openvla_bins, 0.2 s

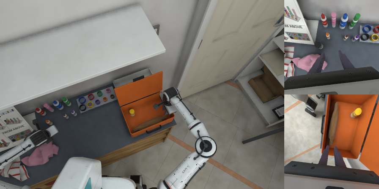R 147 104 1182, 1 41 91, -39 -84 38, 21. L -555 236 1154, -22 10 97, 80 -55 23, 59. Base. Camera 1281, -1 -40 -91

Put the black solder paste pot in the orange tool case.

128 128 128 128 128 128 42 102 134 136 128 123 121 117 128 128 128
